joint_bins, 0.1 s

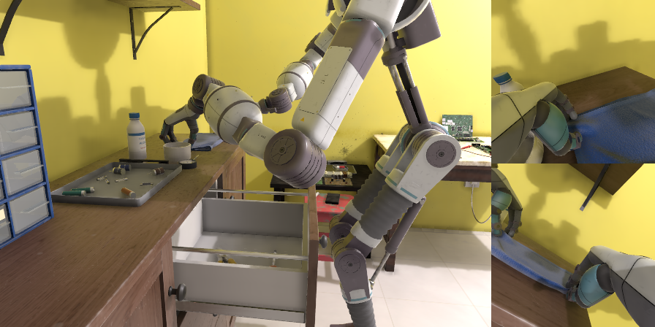R joints 70 74 -98 131 -36 -62 111, 556 -289 256, 55 2 -83, 83 -1 55, 0, tips 22 47 154, 32 65 155, 7 64 155. L joints 45 24 -41 114 14 -74 58, 666 -16 250, 6 -34 -94, -100 -4 -4, 32, tips 22 -34 152, 30 -83 153, 6 -89 154. Torso joints 481. Camera 233 1221 520, 16 -95 -26, -99 -16 -1

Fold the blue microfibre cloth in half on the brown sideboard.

128 128 128 128 128 128 128 0 128 128 128 128 128 128 128 128 128 128 128 128 127 128 128 128 27 128 130 129 128 128 128 128 128 128 128
